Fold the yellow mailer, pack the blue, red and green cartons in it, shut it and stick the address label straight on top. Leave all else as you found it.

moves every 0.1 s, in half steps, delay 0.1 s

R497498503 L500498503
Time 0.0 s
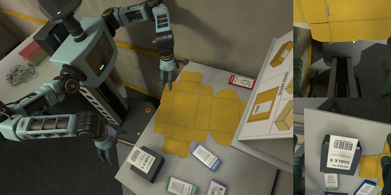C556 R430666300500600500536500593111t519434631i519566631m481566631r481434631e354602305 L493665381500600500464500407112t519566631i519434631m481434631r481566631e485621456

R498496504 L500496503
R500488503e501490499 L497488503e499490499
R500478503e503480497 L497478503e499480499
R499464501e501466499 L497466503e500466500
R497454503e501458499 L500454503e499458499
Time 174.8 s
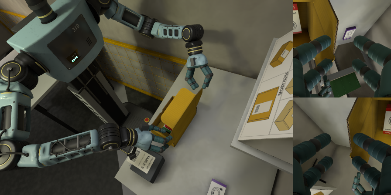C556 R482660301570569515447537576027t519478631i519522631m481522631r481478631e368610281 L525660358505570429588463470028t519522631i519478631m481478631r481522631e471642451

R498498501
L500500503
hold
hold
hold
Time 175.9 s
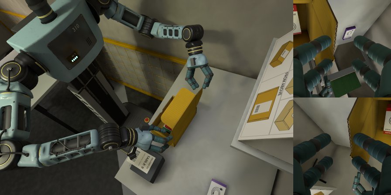C556 R482660301570569515447537576027t519478631i519522631m481522631r481479631e368610281 L525660358505569428588463470028t519522631i519478631m481478631r481522631e471642451

R498572501t500504500m500495500 L499572498m500505500r500496500
R498576501i500496499m500495499r500505499 L500576500t500496499i500504499m500504499r500497499
R498568501t500512496i500482493m500482493r500519493 L498568501500498500500t500490496i500513495m500513495r500487496
R498552501500500500500t500503499i500495498m500495498r500505498 L498550501t500494500i500505500m500505500r500496500
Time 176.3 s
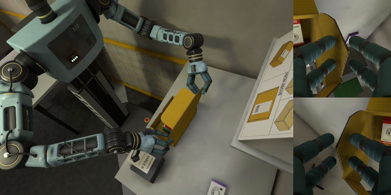C556 R482672301570569515447537576017t519483631i519516630m481516631r481485631e369614283 L525672358505569428588463470015t519515631i519485631m481484631r481517630e469645451

R497530502t500511496i500484493m500484493r500516493 L497530502i500503501r500498501
Rt500500502i500507503m500507503r500495502 Lt500504502i500495502m500495502r500500502
Rt500497503 Lr500498501
Rt500505498i500491497m500491497r500513495 Lr500496501
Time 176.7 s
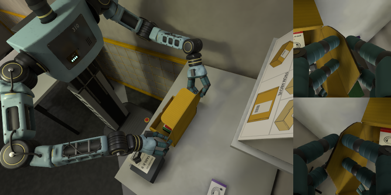C556 R482677301570569515447537576003t519489630i519509628m481509628r481489629e370617284 L525677358505569428588463471008t519512631i519488631m481487631r481513631e467646450

R500500500t500519490i500471484m500471483r500531482 Lr500496500
Rt500526483i500462472m500461471r500539471 Lr500495500
Rt500523485i500466474m500465473 Lr500495500
Rt500522486m500467475 Lt500494498i500508498m500507498r500493497
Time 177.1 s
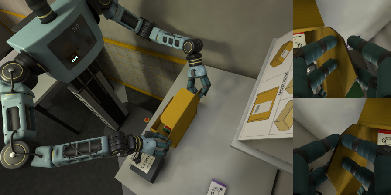C556 R482677301570570515447537576000t519492628i519506628m481506628r481492629e370617284 L525677358505569428588463471013t519514631i519486631m481485631r481508631e467646450

Ri500468475 Lt500482492i500525488m500525488r500478487
Lt500495500i500504500m500504500r500500501
Lt500502501i500501500m500501500r500498499
L498498501500500500500t500491496i500517492m500518492r500480489
